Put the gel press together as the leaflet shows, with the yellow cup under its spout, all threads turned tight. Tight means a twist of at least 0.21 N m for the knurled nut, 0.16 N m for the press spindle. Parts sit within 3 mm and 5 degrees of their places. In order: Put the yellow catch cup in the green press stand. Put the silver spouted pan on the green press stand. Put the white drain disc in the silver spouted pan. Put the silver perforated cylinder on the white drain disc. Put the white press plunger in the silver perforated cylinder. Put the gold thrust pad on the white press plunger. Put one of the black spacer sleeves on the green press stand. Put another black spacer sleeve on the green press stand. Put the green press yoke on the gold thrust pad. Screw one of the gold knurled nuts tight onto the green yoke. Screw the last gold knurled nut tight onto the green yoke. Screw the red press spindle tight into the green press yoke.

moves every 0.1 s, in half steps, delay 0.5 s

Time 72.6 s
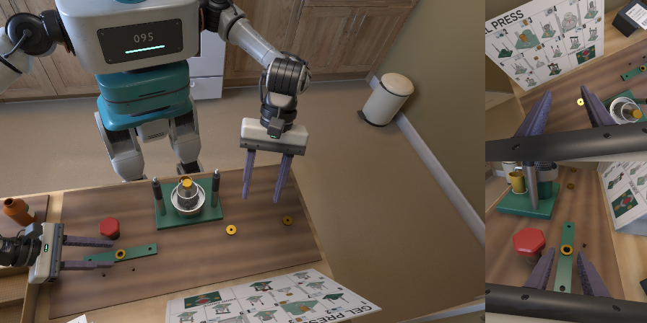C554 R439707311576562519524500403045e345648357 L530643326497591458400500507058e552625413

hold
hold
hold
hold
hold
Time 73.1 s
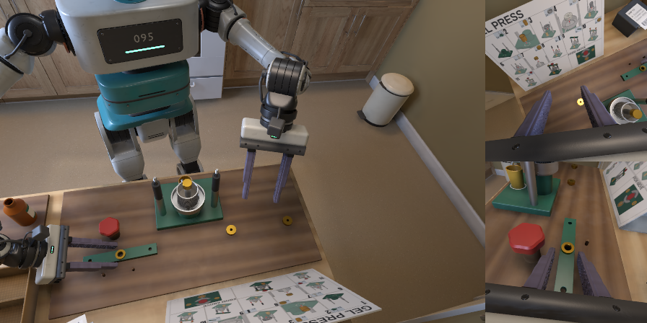C554 R440710311576562519524500403045e346649357 L530643326497591458400500507058e552625413

R501500502500500500492
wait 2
R504474502
R511448507
R527422511
R542414522
R552414527e498472486
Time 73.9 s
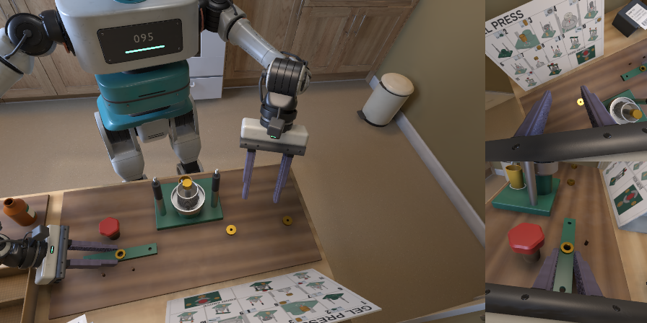C554 R440710311576562519524500403030e346649357 L530643326497591458400500507058e552625413

R558418532
R560420531
R561420532
R560420534
R560420534
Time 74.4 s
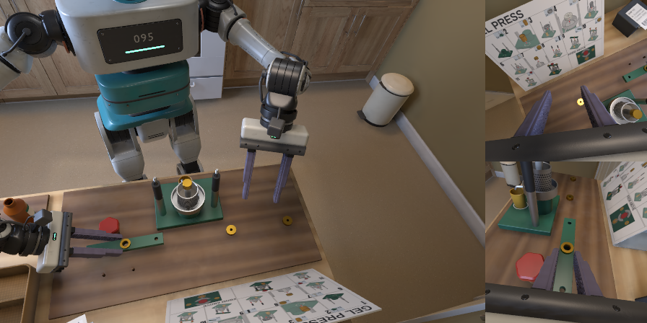C554 R447694315576563519524500403030e344644356 L530643326497591458400500507058e552625413

R559422536
R557424541502502499500
R554428549
R550432557
R544444568
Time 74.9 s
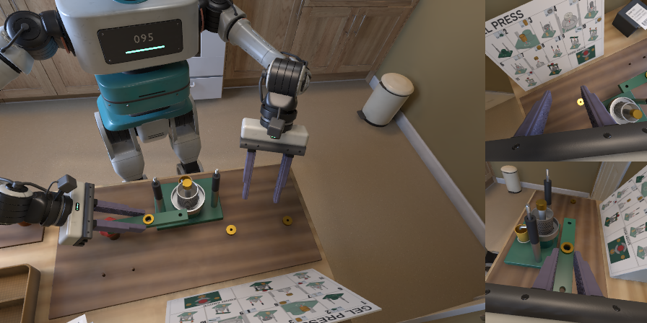C554 R463673324576563519524500403030e348639351 L530643326497591458400500507058e552625413

R534460571
R522486557
R512504537
R506508516
hold
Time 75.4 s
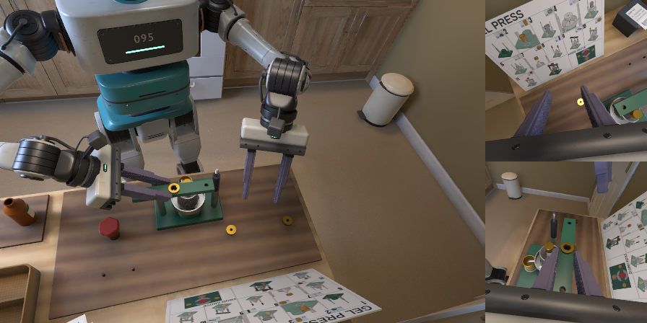C554 R478655337575563518523500403030e357635344 L530643326497591458400500507058e552625413

R498498501500500497500
hold
hold
R500502497
R500510497
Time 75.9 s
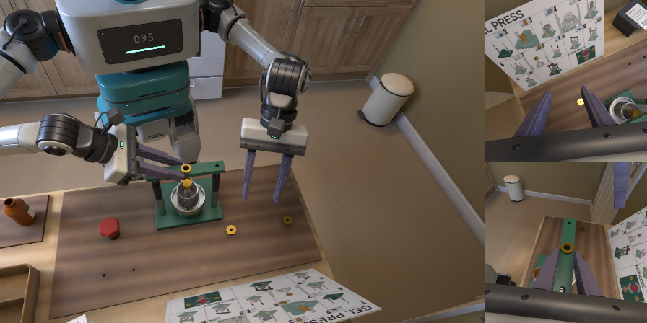C554 R483653347576563518523500403030e361634342 L530643326497591458400500507058e552625413

R500516500
R500522500
R500528500
R499532498
R499524498
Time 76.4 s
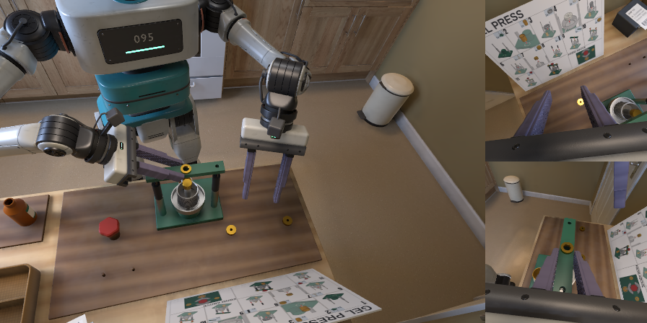C554 R483654347576562518523500403030e360635342 L530643326497591458400500507058e552625413

hold
hold
hold
R500498500
hold
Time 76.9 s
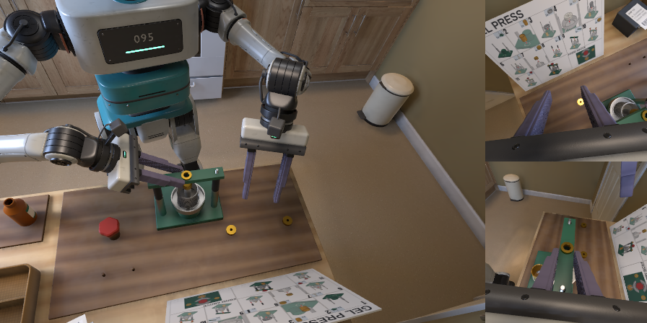C554 R483662347576562518523500403030e359638344 L530643326497591458400500507058e552625413

hold
hold
R500500500500500500514
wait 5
R494494500 L498508501503498500500
R482476497 L495532504507490502500
R464462494501504502500 L490556506511480504500
R443470491502518509503 L486576509514474504500e497514500
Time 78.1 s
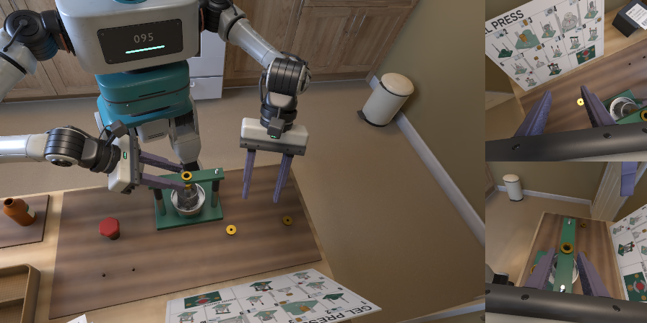C554 R483661347576562518523500403044e359638344 L530643326497591458400500507058e552625413

R427484488504532515505 L485584510517470504500
R420500486505538519500 L486586512518468506500
R421514483507540520508 L483588511519468507497
R427524478507542520500 L485588513518470506497
R433532473505542522500 L485588513518470506500
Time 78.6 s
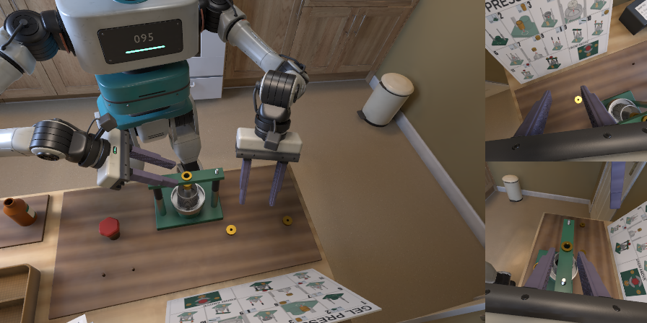C554 R477656346576563516520501402044e356635345 L529652327499593463400498497058e551628412

R439542465505542522500 L485588513518468506500
R443550457505542519505 L483586511518470506500
R443560448505542519500 L483584511518470506500
R447564443507542520500 L485578510517472504500
R453568440507542520500 L488562507513478503500
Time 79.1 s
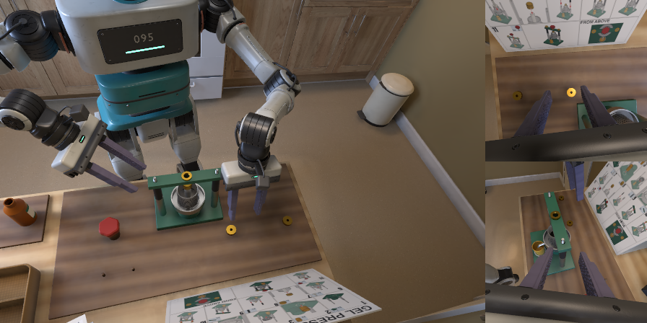C554 R457659341566575493482506402052e341627352 L525676330503598480406496467058e547635410

R461564444504538520503 L491542505508486504500
R471550456503530516500 L497520503504492502500
R481532471501520510500 L498504501
R490514488500510506500
hold
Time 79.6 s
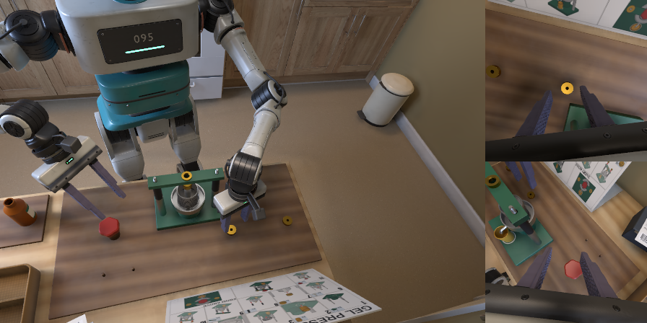C554 R441674328544587476445505417057e338626355 L520698333501600497419499442055e540642407

hold
hold
L500522500
L500544500
L500550500
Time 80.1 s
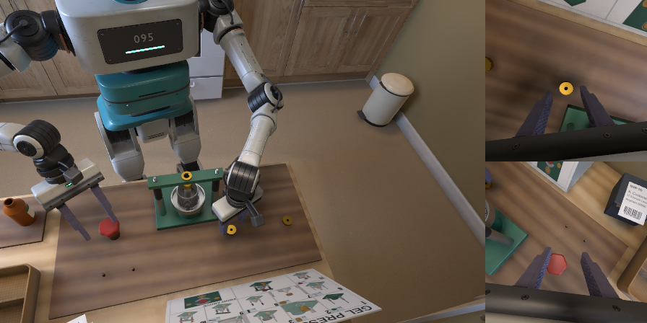C554 R435683320529591470429499430060e342630352 L519702334500600500422500438055e537644406

L500538497
L500522500
hold
L500500500
L499500498500500500470
hold
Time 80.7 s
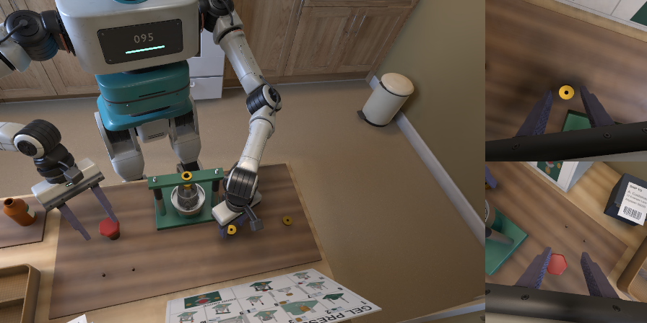C554 R435683320529591470429499430060e342630352 L520709334500600500422500438055e536646407

hold
hold
hold
hold
hold
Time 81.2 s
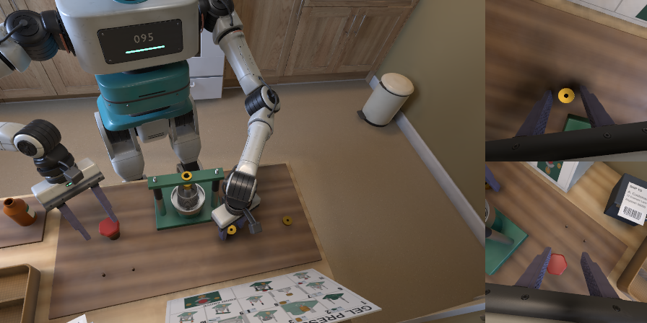C554 R435683320529591470429499430060e342630352 L519712334500600501422500438055e535647407

hold
L497472500500500500495
L493444501500498500500
R500500500 L479422500500490500500e499480490
L464412501500482500500e491478484
L455404499500478500500e492462478
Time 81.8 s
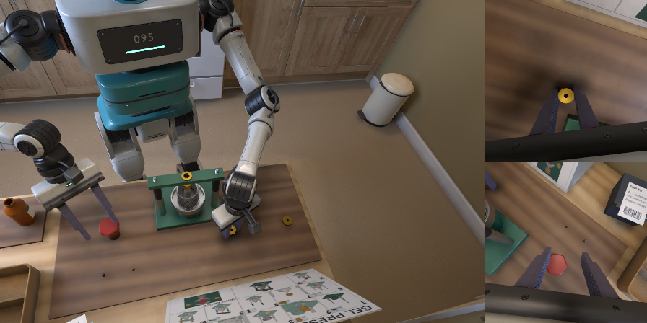C554 R435683320529591470429499430060e342630352 L519712334500600500422500438029e535647407

L449404498500476500500e497442474
L449408501502474499500e498426473
L449408501501476502500e497416474
L448408500501476502500e489416478
L446408501501476502500e483414480
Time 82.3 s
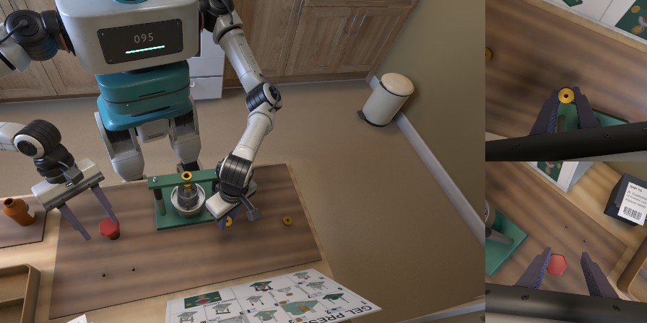C554 R435683320529591470429499430060e342630352 L514694334500600500428500431029e536643405

Re500502500 L441412505500476500500e479410484
L432418510500476500500e475410489
L422434519501472502500e469418492
L414454525501470502500e466434494
L412478532500472500500e468450496
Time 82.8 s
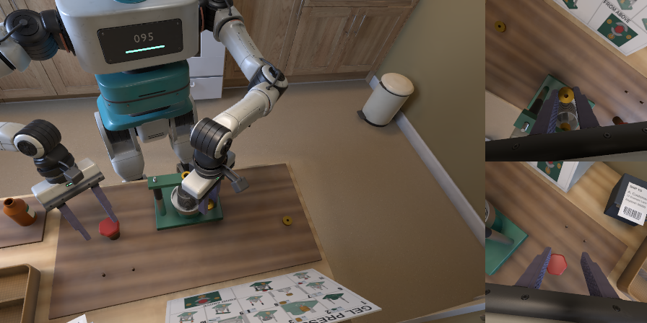C554 R435683320529591470429499430060e342630352 L498666334500600500448500415029e533619397

L416498534500476500500e473474496
L438516526500484503500e481496493
L463524515501490502500
L485516507
L495506504
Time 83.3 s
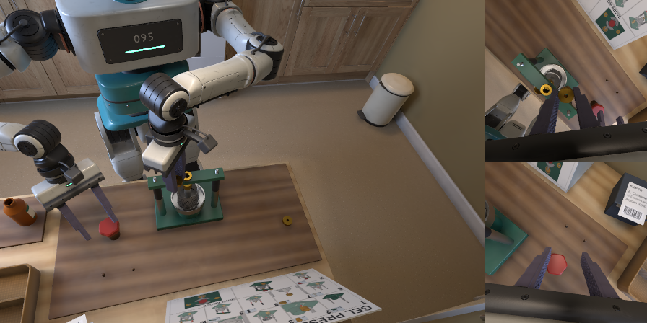C554 R435684320529591470429499430060e342630352 L479651338500600500469500405029e527601395

hold
hold
L500502497
L499506498
L499510498
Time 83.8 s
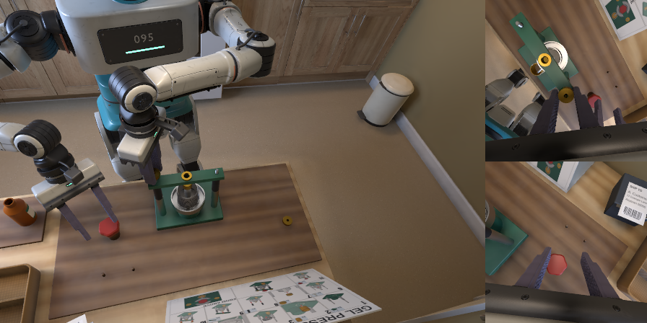C554 R435683320529591470429499430060e342631352 L467655344500600500480500402029e522599394

L500512500
L500514500
L500514500
L500510500
L499504498
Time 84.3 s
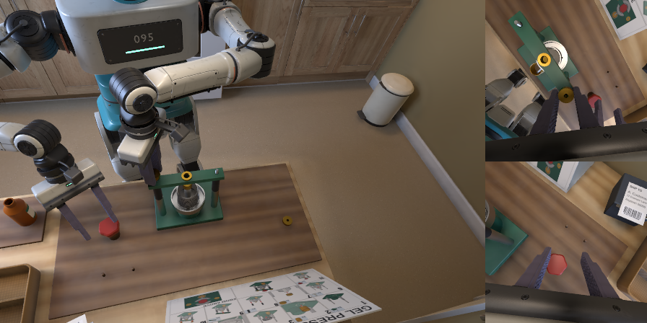C554 R435683320529591470429499430060e342630352 L467656343500600500479500402029e522599394

L500500497498500501500
hold
L500500497498506501500
L500502497498542501500
L500502497498582501500
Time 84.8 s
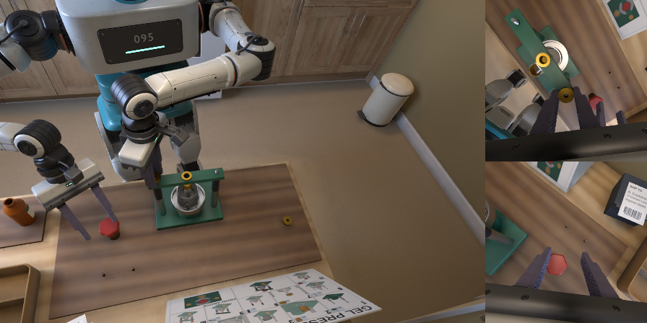C554 R435683320529591470429499430060e342630352 L467659344500600501479501402029e522601393

L500502497500602500500
L500502497499604498500
L500502497498604501500
L500500497498606501500
L500500497498606501500
L500500497498606501500
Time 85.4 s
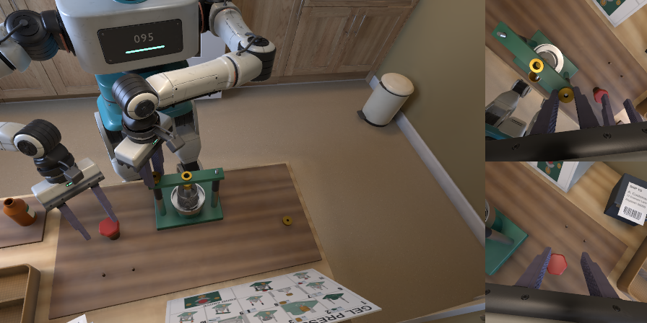C554 R435683320529591470429499430060e342630352 L467659344500600501451500413029e522602393

L500500497500606500500
L497500497500604500500
L497500497498604501500
L497500497498606501500
L499500498498606501500
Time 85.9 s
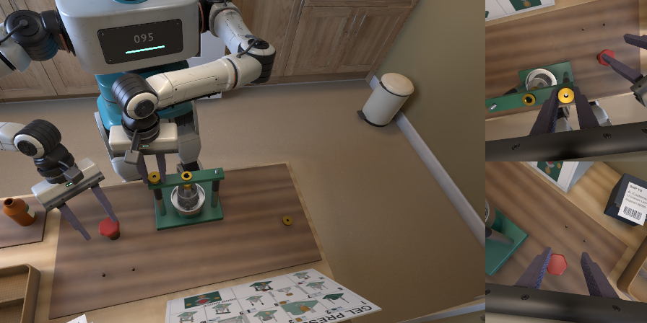C554 R435683320529591470429499430060e342631352 L467659344500600500400500492029e522603393

L499500498500606500500
L499500498500606500500
L499500498500604500500
L499500498500604500500
L499500498500604500500
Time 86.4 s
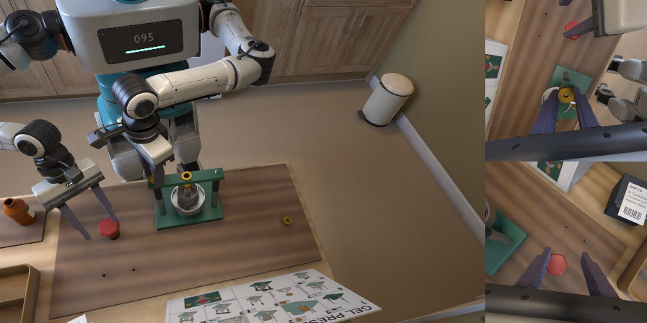C554 R436683320529591470429499430060e342630352 L467659344500600500437500578029e522604393

L499500498500604500500
L499500498500604500500
L499500498500604500500
L499500498500604500500
L499500498500604500500
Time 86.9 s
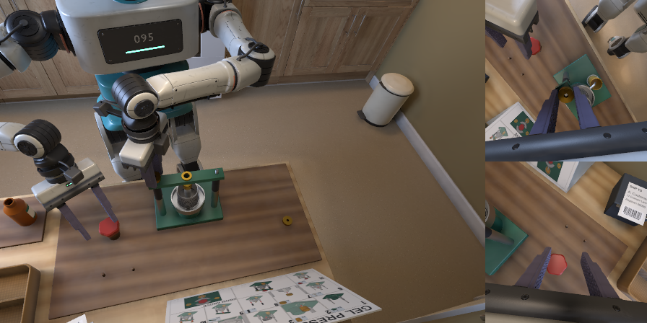C554 R435683320529591470429499430060e342630352 L467659344500600500530500595029e522605393

L499500498500604500500
L499500498500604500500
L499502498500596500510
L499502498500560500509
L499502498500522500500
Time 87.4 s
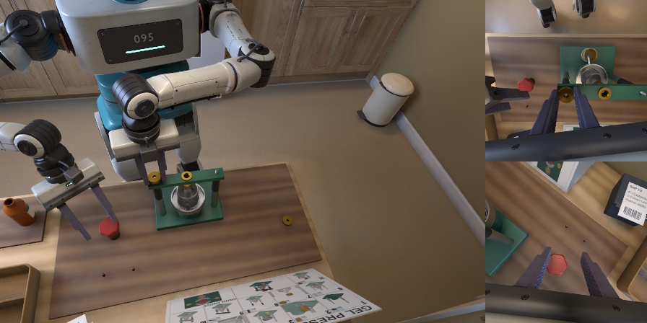C554 R435683320529591470429499430060e342630352 L467659344500600500596500529029e522605393

hold
hold
L500500500
L501498502500492500500
L500498500500454500500
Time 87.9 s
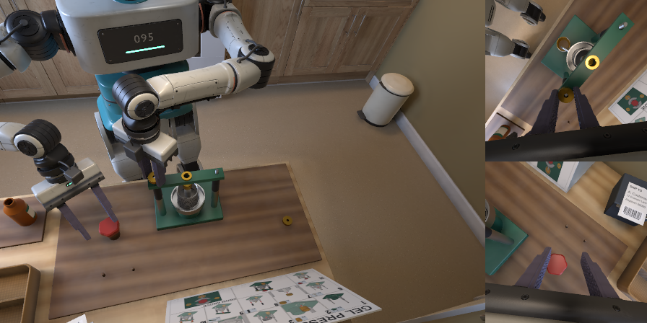C554 R435683320529591470429499430060e342630352 L467659344500600500585500448029e522606393

L500500500500414500500
L500502500500396500500
L500500500500392500500
L500500500500390500500
L500500500500390500500e499506498
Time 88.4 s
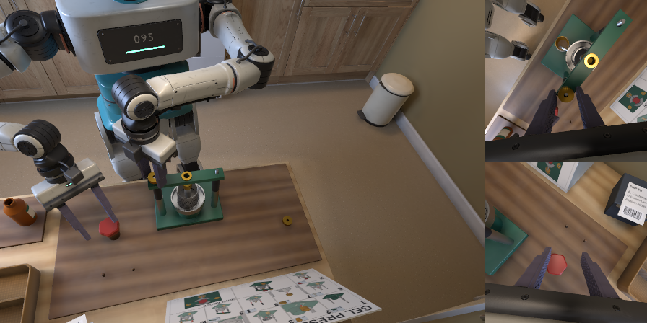C554 R435683320529591470429499430060e342630352 L467659343500600500588500452038e522606393

L500500500500390500500
L500500500500392500500
L500500500500392500500
L500500500500390500500
L500500500500390500500
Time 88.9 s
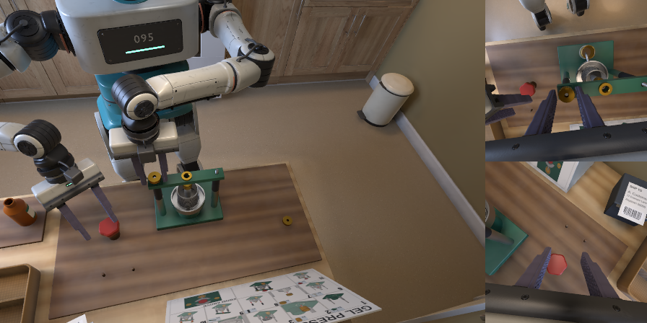C554 R435683320529591470429499430060e342630352 L467659343500600500593500537038e522605393

L500500500498392501500
L500500500498392501500
L500500500500390500500
L500500500500390500500
L500500500500392500500
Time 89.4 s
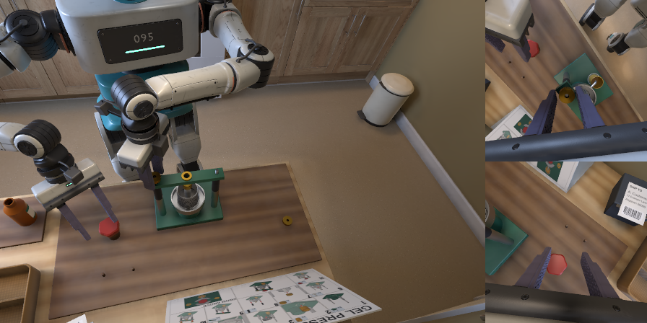C554 R435683320529591470429499430060e342630352 L467659343500600500516500599038e522605393

L500500500500392500500
L500500500500390500500
L500500500500390500500
L500500500500392500500
L500500500500392500500
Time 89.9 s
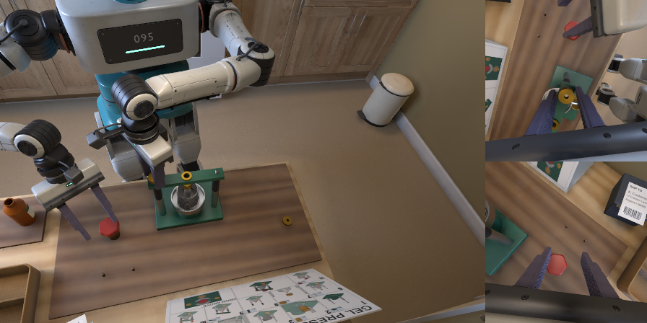C554 R435683320529591470429499430060e342630352 L467659343500600500424500565038e522604393

L500500500500390500500
L500500500500390500500
L500500500500392500500
L500500500500392500500
L500500500500398500500
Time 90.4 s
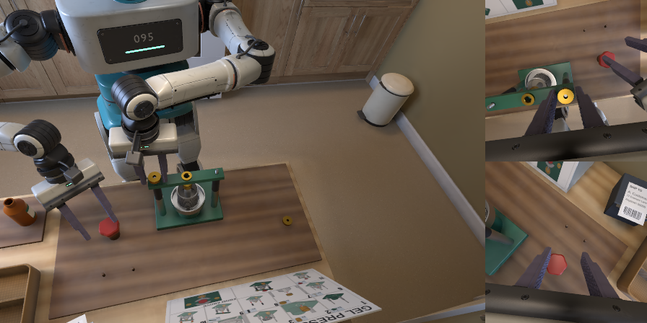C554 R435683320529591470429499430060e342630352 L467659343500600500405500469038e522603393

L500500500500436500500
L500500500500478500500
L500500500500496500500
L500500500500500500486
hold
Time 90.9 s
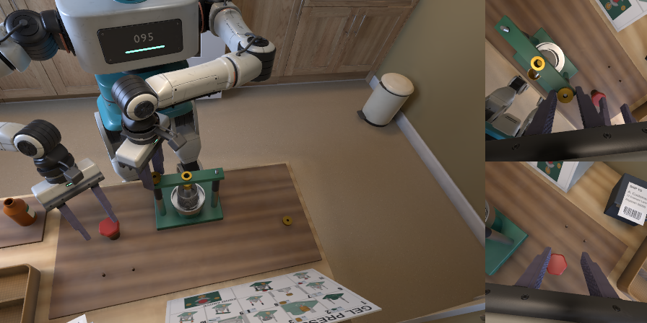C554 R435683320529591470429499430060e342630352 L467659343500600500477500403038e522601393

hold
hold
hold
L502500499500500500494
hold
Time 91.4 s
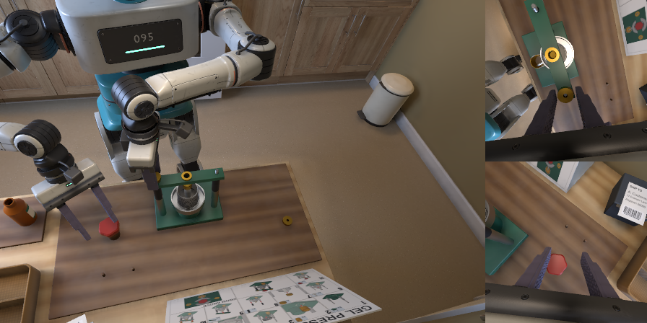C554 R435683320529591470429499430060e342630352 L467659343500600500506500400038e522601394

hold
L500500497500546500500
L500500497500592500500
L500500497500608500500
L500500497498610501500
L500500497498610501500
L500500497500610500500
L500500497497610500500
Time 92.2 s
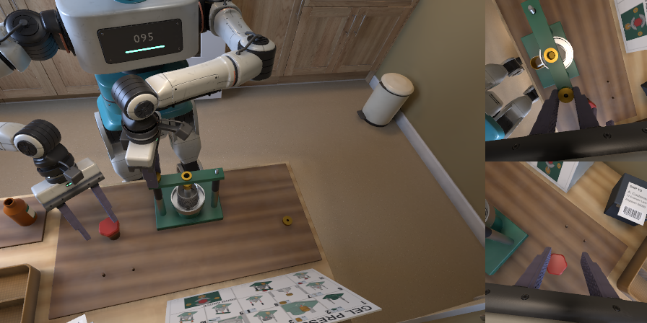C554 R435683320529591470429499430060e342630352 L467659344500600500492500400029e522601394

L499500496498612501500
L499500496500612500500
L499500496498610501500
L499500496498610501500
L499500496498610501500
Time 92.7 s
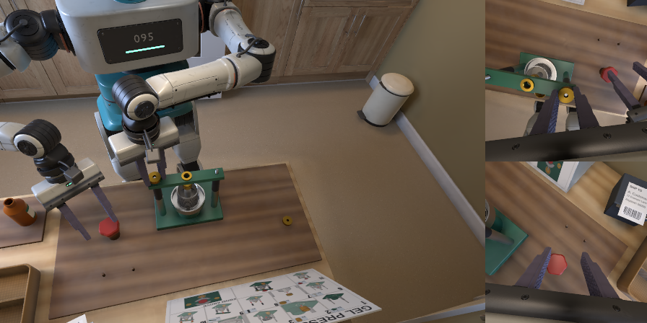C554 R435683320529591470429499430060e342630352 L467659344500600501411500454029e522602393

L497500497498610501500
L497500497498612501500
L497500497500612500500
L497500497500610500500
L497500497500610500500
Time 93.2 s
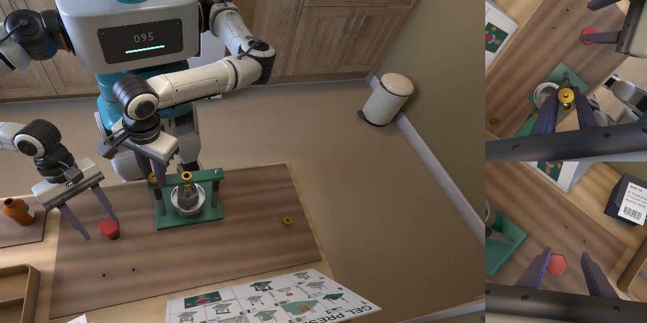C554 R435683320529591470429499430060e342630352 L468659344500600500420500560029e522604393

L497500497498612501500
L497500497500612500500
L499500498500610500500
L497500500500610500500
L497500500500612500500
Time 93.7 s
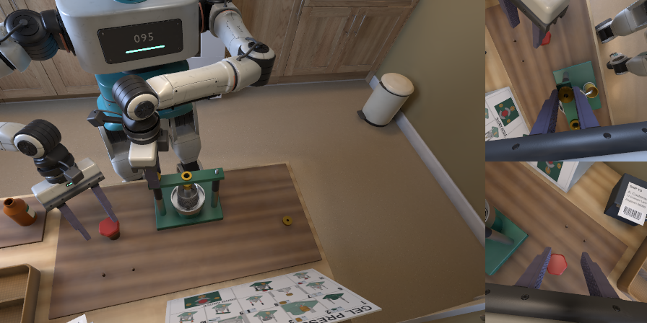C554 R435683320529591470429499430060e342630352 L468659344500600500500500600029e522605393

L497500500500610500500
L499500498500610500500
L499500498500610500500
L499500498500602500510
L500500500500564500509
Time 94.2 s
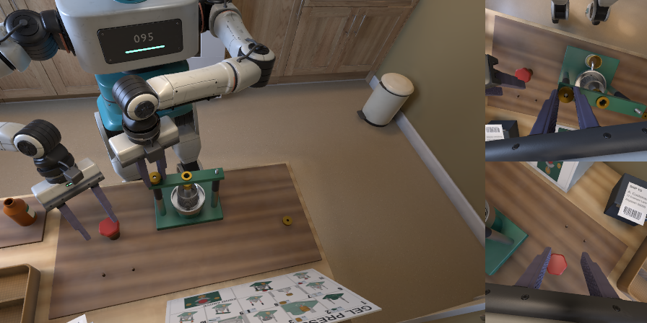C554 R435683320529591470429499430060e342630352 L467660343500600500591500542029e522605393

hold
hold
L500500500500492500500
L500500500500454500500
L500500500500414500500
